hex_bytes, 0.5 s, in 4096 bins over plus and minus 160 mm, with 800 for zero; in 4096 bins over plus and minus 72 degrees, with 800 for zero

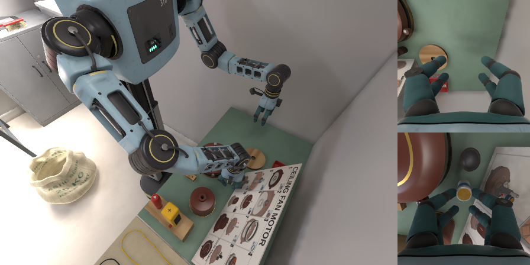R 121 756 309, 0 100 0, 93 -1 -37, 24, tips 18 -19 131, 19 21 131, -19 18 131, -19 -17 131. L 287 631 573, 0 100 0, 59 0 81, 60, tips 18 38 131, 19 -39 131, -19 -38 131, -19 38 131. Base. Camera 1583, -2 79 61, 100 2 0

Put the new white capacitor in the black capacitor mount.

7F87FD728800800800EDF80082B7F68007D77F98007E17F980081F7F9800800800800800800767800800800800800800800800800800800800800800800
